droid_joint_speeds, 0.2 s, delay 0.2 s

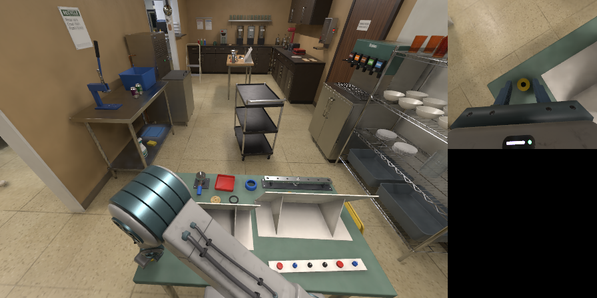R joints -69 45 -7 118 -38 -7 41, 289 468 33, 16 35 -92, 89 -45 -1, 44. Torso joints 610. Base. Camera 10 155 795, 79 4 -61, 5 -100 0

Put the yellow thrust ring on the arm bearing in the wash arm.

[-0.04, 0.08, -0.06, -0.01, 0.04, -0.09, -0.02, 0.60, 0.000, 0.000, 0.000, 0.00]
